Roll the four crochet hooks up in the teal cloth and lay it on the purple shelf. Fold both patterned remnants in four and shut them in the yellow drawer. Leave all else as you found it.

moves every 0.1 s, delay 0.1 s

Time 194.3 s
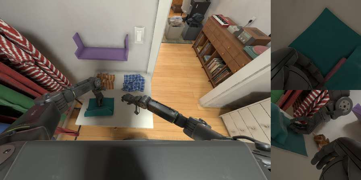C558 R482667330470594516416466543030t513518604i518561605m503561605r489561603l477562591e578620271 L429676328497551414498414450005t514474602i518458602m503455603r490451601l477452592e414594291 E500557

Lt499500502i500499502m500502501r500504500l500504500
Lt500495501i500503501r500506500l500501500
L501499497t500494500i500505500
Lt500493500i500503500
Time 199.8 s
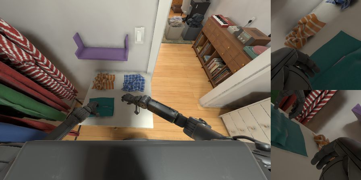C558 R482667330470594516416466543030t513518605i518561605m503561605r489561603l477562591e578619272 L428670316501600500506500400040t513487605i518434606m503434605r489434602l476432591e398605227 E500557

hold
hold
L502502498
L502504499
L501508499
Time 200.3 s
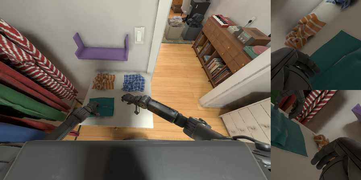C558 R482667330470594516416466543030t513518605i518561605m503561605r489561603l477562591e578619272 L428671316500600500506500400040t513487605i518434606m503434605r489434602l476432591e399606226 E500557

L501510499
L502511498
L502511498
L502509498
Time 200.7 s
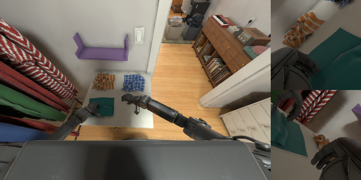C558 R482667330470594516416466543030t513518604i518561605m503561605r489561603l477562591e578619272 L428674316500600500506500400040t513487605i518434606m503434605r489434602l476432591e400607226 E500557

L501507499
L501506499500500501500
L501505499
L502504498
